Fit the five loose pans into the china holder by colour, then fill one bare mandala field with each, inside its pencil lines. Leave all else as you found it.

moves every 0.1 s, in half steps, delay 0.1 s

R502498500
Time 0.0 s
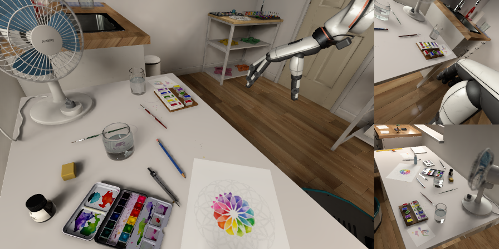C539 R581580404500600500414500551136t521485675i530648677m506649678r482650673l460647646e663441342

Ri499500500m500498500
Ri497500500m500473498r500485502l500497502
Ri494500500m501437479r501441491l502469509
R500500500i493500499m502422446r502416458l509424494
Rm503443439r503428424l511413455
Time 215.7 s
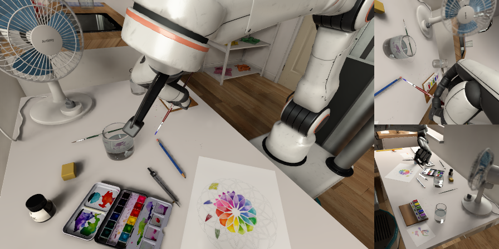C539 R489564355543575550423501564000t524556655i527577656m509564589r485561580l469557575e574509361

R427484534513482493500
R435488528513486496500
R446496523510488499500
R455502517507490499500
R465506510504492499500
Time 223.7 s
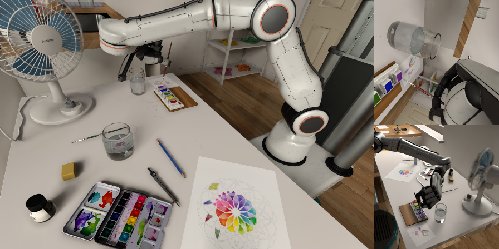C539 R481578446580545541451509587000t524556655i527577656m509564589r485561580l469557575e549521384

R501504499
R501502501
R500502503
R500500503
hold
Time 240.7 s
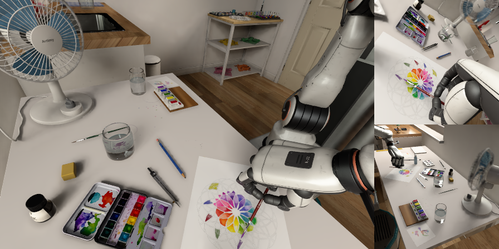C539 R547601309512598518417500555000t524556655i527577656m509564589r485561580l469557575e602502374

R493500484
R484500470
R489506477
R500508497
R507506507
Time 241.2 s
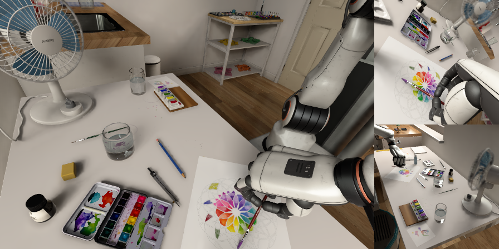C539 R545602304512598519417500556000t524556655i527577656m509564589r485561580l469557575e600502369

R508500508
R510498510
R508500511
R507500510
R507498507
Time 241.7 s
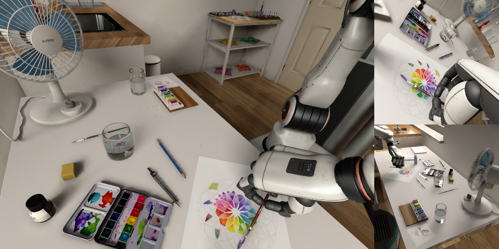C539 R547603306512598518417500555000t524556655i527577656m509564589r485561580l469557575e601502372

R506492506
R503490506
R500492503
hold
hold
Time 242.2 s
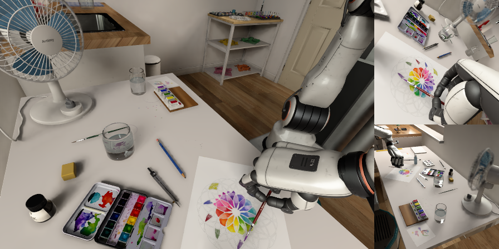C539 R548602307512598518417500555000t524556655i527577656m509564589r485561580l469557575e602502373

hold
R484498490
R473500479
R480506483
R496508499
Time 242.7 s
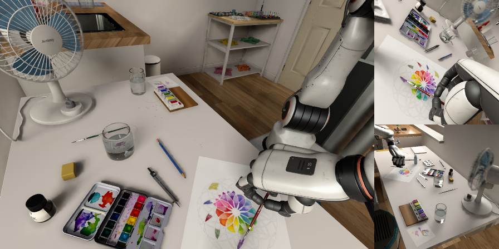C539 R545602304512598518417500555000t524556655i527577656m509564589r485561580l469557575e600502369

R507504507
R513500510
R513500510
R513500510
R510498510
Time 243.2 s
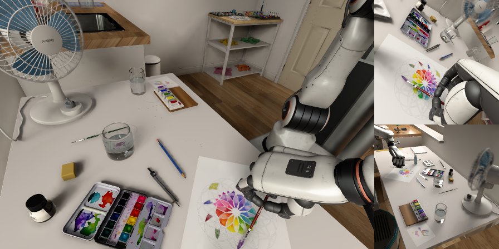C539 R547603306512598518417500555000t524556655i527577656m509564589r485561580l469557575e601502371

R508496508
R506494506
R501490504
R500492503
hold
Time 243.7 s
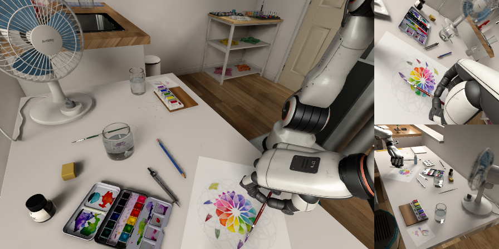C539 R549602307512598518417500555000t524556655i527577656m509564589r485561580l469557575e602502373

hold
R492500494
R484500487
R489504492
R500508500
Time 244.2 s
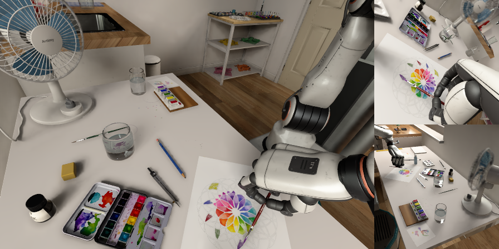C539 R547602305512598518417500555000t524556655i527577656m509564589r485561580l469557575e601502370

R506506506
R508502508
R508498508
R506496508
R503494506
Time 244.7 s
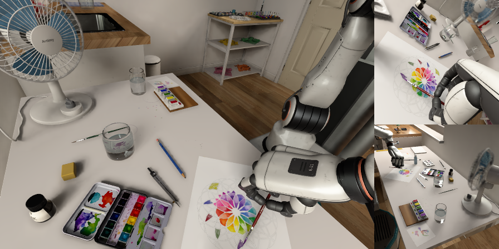C539 R548603306512598518417500555000t524556655i527577656m509564589r485561580l469557575e601502372

R501490504
hold
hold
hold
R493498501
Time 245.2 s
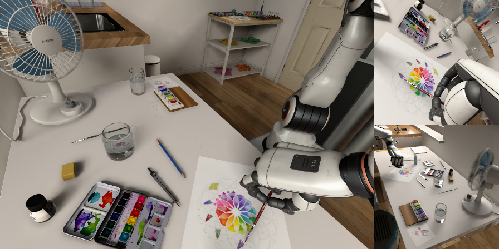C539 R549602307512598518417500555000t524556655i527577656m509564589r485561580l469557575e602502373

R486500500
R490504501
R499508504
R504506507
R506500508
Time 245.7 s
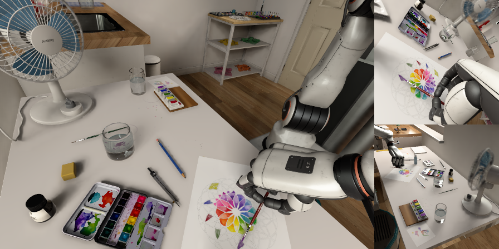C539 R547603307512598518417500556000t524556655i527577656m509564589r485561580l469557575e601502372

R504494507
R501490504
R500492503
hold
hold
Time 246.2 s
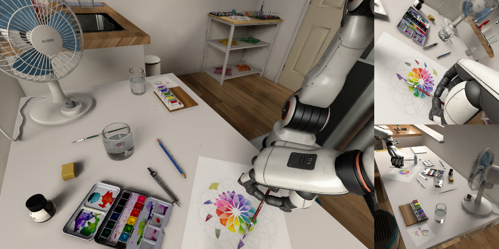C539 R548602308512598518417500555000t524556655i527577656m509564589r485561580l469557575e602502374

R497490503
R494480506501500499500
R487472513503500497500
R479468518503500497500
R468464527506500497500
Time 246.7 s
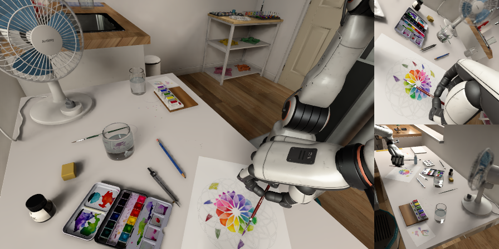C539 R546597310513597519417500555000t524556655i527577656m509564589r485561580l469557575e602502375

R456460535508500494500
R445456544510500493500
R435452551513498493500
R427452554516498493500
R424454557517498491500
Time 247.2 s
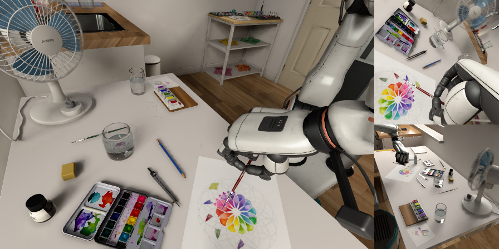C539 R532585322519594527416501555000t524556655i527577656m509564589r485561580l469557575e601502376

R421456557518498490500
R419458555521496490500
R417460555521496490500
R418462554521498490500
R415464554521498490500
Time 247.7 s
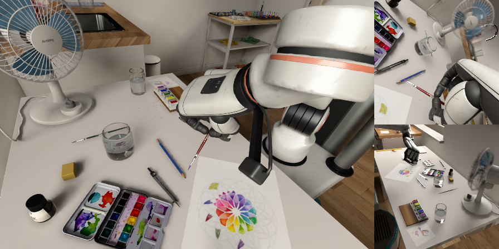C539 R511573338528586543415501553000t524556655i527577656m509564589r485561580l469557575e592503369

R415468554521496490500
R415470554520496491500
R412472554520496491500
R417478552518496493500
R424484548517498494500
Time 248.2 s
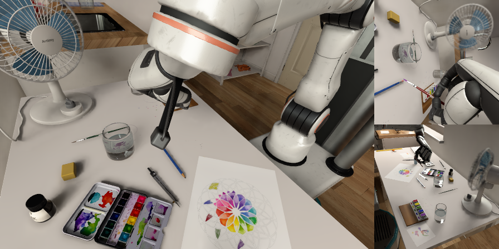C539 R488564353536573558415501552000t524556655i527577656m509564589r485561580l469557575e577508361

R429488543514498494500
R436494535510496496500
R448498530508496497500
R456502524507498499500
R466510514506498500500
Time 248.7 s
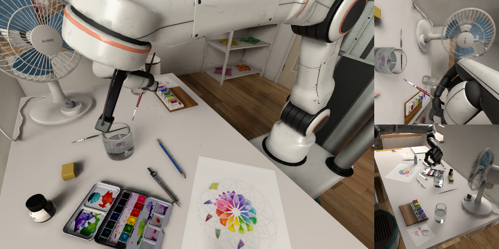C539 R471561363540565565414501551000t524556655i527577656m509564589r485561580l469557575e564514358

R473514507
R480524497
R483536489501498501500
R482548479
R480558475
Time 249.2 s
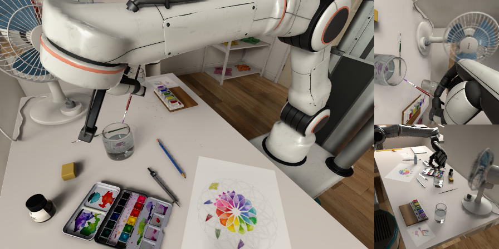C539 R464568363539563567414500550000t524556655i527577656m509564589r485561580l469557575e558519355

R480564475
R482562476
R486546483
R492528489
R497512494499500501500
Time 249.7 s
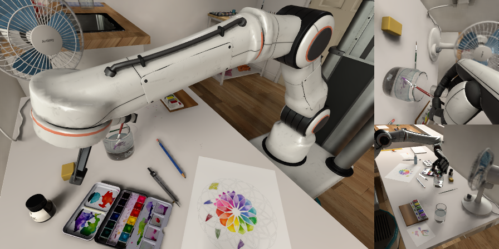C539 R458583357539563567414500550000t524556655i527577656m509564589r485561580l469557575e552525350

hold
R501498501
hold
hold
hold
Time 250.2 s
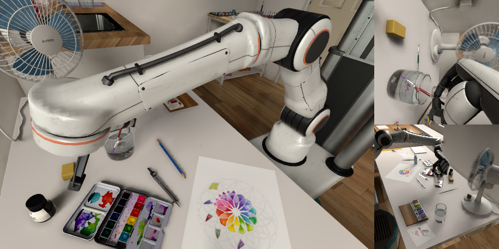C539 R458584356539563567414500550000t524556655i527577656m509564589r485561580l469557575e552525350

hold
hold
hold
R517498489
R525498483
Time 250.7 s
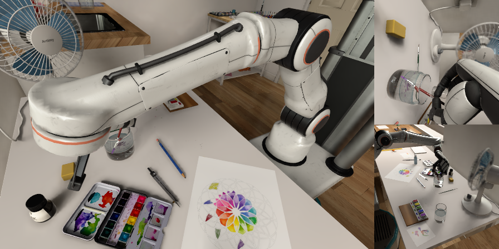C539 R458584356539563567414500550000t524556655i527577656m509564589r485561580l469557575e553525350

R493496507
R462498535
R492502511
R534498474
R511496491
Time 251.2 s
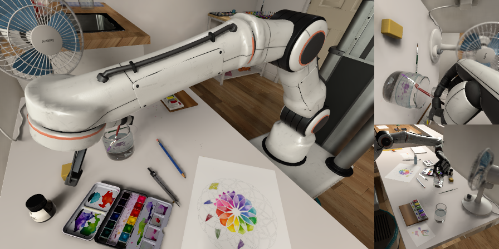C539 R458585356540563567414501551000t524556655i527577656m509564589r485561580l469557575e553525350

R469498528
R492500511
R532498476
R510496493
R470498527
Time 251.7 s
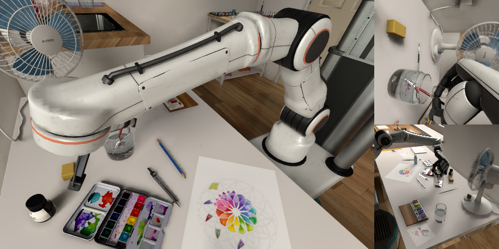C539 R460584354539563567413500550000t524556655i527577656m509564589r485561580l469557575e553525350

R492502511
R535500473
R525496480
R492496508
R482500518
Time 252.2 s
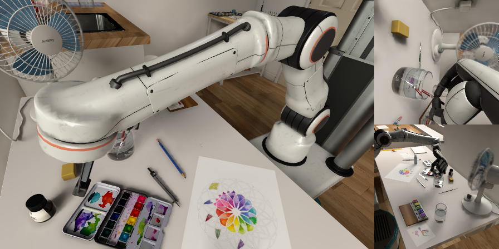C539 R460584355538563567413499550000t524556655i527577656m509564589r485561580l469557575e553525350

hold
hold
R501498501
R501496501
R506486506
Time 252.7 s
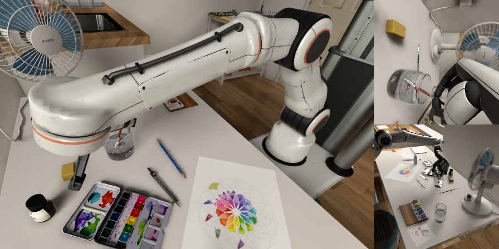C539 R458584356539563567414500550000t524556655i527577656m509564589r485561580l469557575e552525350

R510472513
R516452521
R523434528
R527426530
R525430528
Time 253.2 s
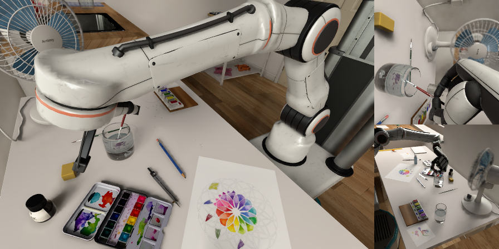C539 R462572361539563567413500550000t524556655i527577656m509564589r485561580l469557575e558519355

R518446524500504500500
R516466521497508500500
R514480523496510501500
R513484527494512503500
R514490531493516504500
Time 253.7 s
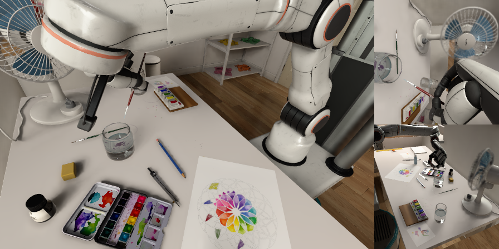C539 R467562367541566563416500555000t524556655i527577656m509564589r485561580l469557575e562515359

R514496537493520507500
R516502538492522508500
R516504538489524508500
R517506537490526510500
R518508535490526513500
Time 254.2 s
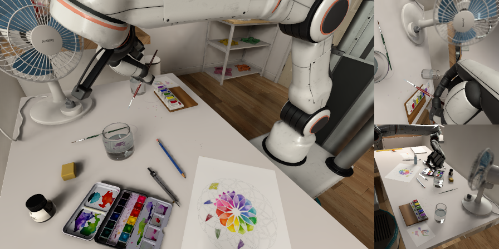C539 R471562376547574547429500571000t524556655i527577656m509564589r485561580l469557575e563514364

R518512533490528513500
R517512531490528513500
R517514528490530513500
R518516527492530514500
R518516524493530516500
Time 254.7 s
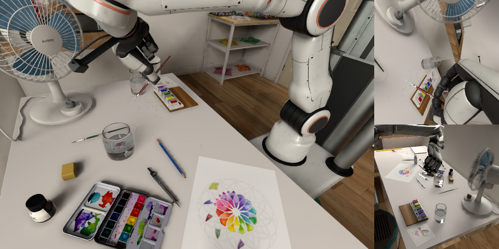C539 R476567383547584526451500587000t524556655i527577656m509564589r485561580l469557575e565512369

R518516521493530516500
R516520518494530517500
R514522517496532518500
R514522514496532518500
R514522514497532517500
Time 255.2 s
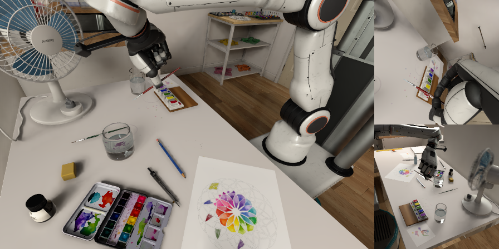C539 R479573387537592508479500598000t524556655i527577656m509564589r485561580l469557575e568510373

R511522511499532518500
R508524508499532518500
R507526507500532517500
R506528508501532518500
R503530506504532518500
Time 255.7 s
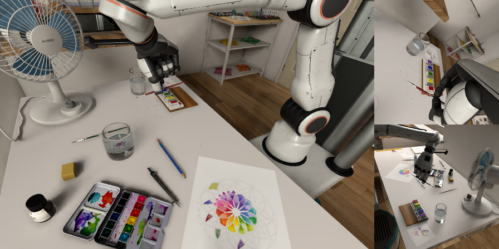C539 R481581389521598498510500600000t524556655i527577656m509564589r485561580l469557575e570508374

R500530506504530518500
R497532506504530518500
R496530507506532517500
R494534506507532516500
R492534506507530516500
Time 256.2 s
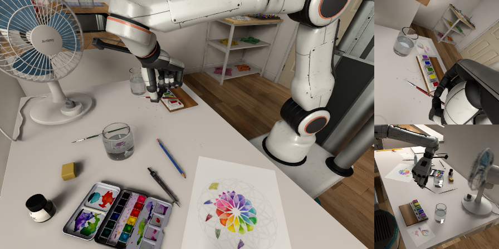C539 R479590391503600499539500592000t524556655i527577656m509564589r485561580l469557575e568509374

R489534508507528516500
R489536511509526514500
R489538511508526511500
R489538508508524511500
R489538506507520510500
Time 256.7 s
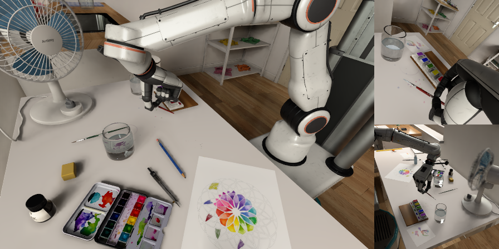C539 R475601393491599508562499578000t524556655i527577656m509564589r485561580l469557575e562513374

R490534504506516508500
R493526504504510507500
R496522501504508504500
R499512499
hold
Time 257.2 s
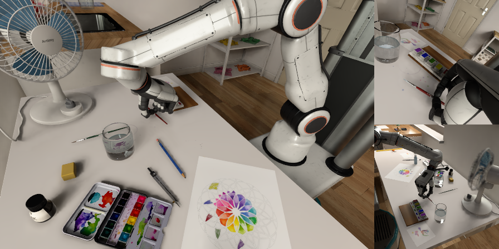C539 R472609395487598515571499570000t524556655i527577656m509564589r485561580l469557575e557515373

hold
R503500500499500501500
R503504500
R503508500
R503510500
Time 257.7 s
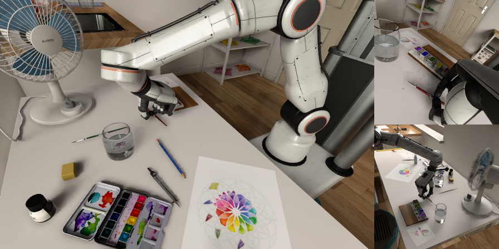C539 R472610394486598514571500570000t524556655i527577656m509564589r485561580l469557575e557515373

R503510500501498501500
R501508501
hold
hold
R501498499
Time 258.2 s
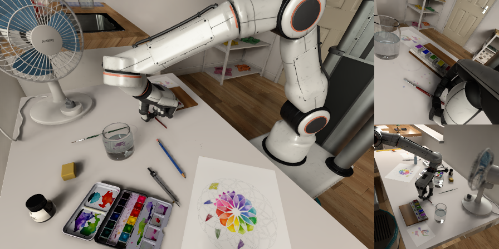C539 R472612394485598515571500571000t524556655i527577656m509564589r485561580l469557575e557515373

hold
hold
R501498501
Rt500503499i500497499
Rt500501500i500499500l500500501
